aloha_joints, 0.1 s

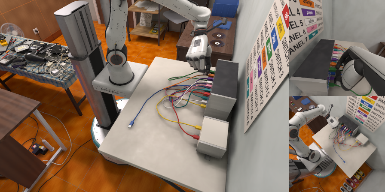R joints -25 7 112 -76 90 131, 583 23 115, 47 -15 -87, -24 -97 4, 0, tips 18 56 154, 26 78 157, 9 62 91, -14 59 81, -31 59 73. Torso joints 418. Base. Camera 557 -735 698, -29 62 -73, 93 37 -5
[-0.433, 0.126, 1.956, -1.320, 1.565, 2.293, 0.00, 0.018, 0.056, 0.154, 0.026, 0.078, 0.157, 0.009, 0.062, 0.091, -0.014, 0.059, 0.081, -0.031, 0.059, 0.073, 0.418, 0.000, 0.000, 0.000]

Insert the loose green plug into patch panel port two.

[-0.431, 0.126, 1.953, -1.319, 1.556, 2.290, 0.00, 0.026, 0.062, 0.150, 0.028, 0.070, 0.151, 0.009, 0.062, 0.094, -0.014, 0.058, 0.084, -0.030, 0.058, 0.076, 0.418, 0.000, 0.000, 0.000]
